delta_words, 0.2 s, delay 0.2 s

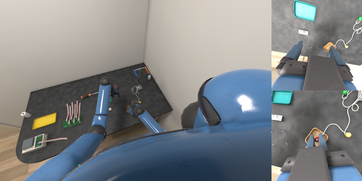R -50 860 355, -37 80 48, 78 -1 62, 18. L -200 731 391, 0 100 0, 92 0 39, 94. Camera 913, 0 84 54, 100 0 0

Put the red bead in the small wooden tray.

R left 3 down 2 near 3 tipaway 0 close 5 L right 0
